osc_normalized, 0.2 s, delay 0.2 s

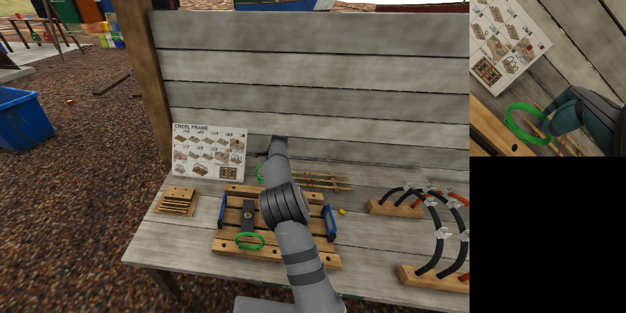R 678 103 226, 0 0 -100, 100 -1 0, 1, tips 13 28 105, 13 47 106, 6 38 53. Base. Camera 24 169 816, 75 10 -65, 13 -99 0

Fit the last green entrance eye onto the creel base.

[0.001, -0.005, 0.000, 0.000, 0.000, 0.000, 1.00, 0.000, 0.000, 0.000, 0.000, 0.000, 0.000, 0.000, 0.000, 0.000, 0.022, -0.211, 0.001]
